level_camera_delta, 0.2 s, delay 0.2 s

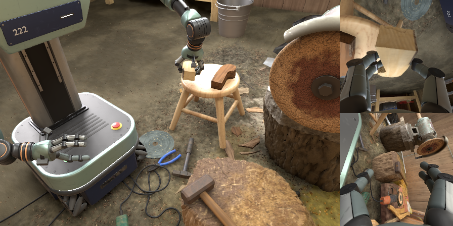R -312 593 539, 97 19 17, 23 -94 -24, 102, tips 0 -60 145, 12 59 147, -12 59 147. L 53 563 964, -15 93 33, -99 -16 1, 45, tips 0 31 145, 12 -31 146, -12 -31 146. Camera 950, -3 64 77, 100 5 0

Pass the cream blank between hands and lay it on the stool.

R500500500500500500501t500500500i500500500m500500500 L534512548516529486485t500475492i500520495m500522494
